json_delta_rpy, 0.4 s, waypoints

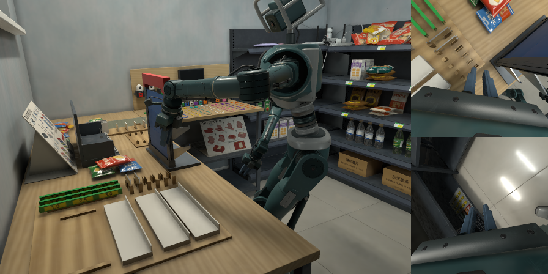R 260 -304 557, 52 -15 -84, -85 -15 -50, 17. L 472 363 956, 31 -16 -94, -20 -97 10, 15. Base. Camera 76 1333 1274, 23 -93 -28, -97 -23 -4

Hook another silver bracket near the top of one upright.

{"right": {"position": {"x": 0.1, "y": 0.1, "z": 0.0}}, "left": {"position": {"x": 46.8, "y": 69.7, "z": -50.8}, "rotation": {"roll": -1.0, "pitch": -8.3, "yaw": -25.0}}, "base": {"forward": 0.0, "left": 0.1, "turn_left": 0.0}}
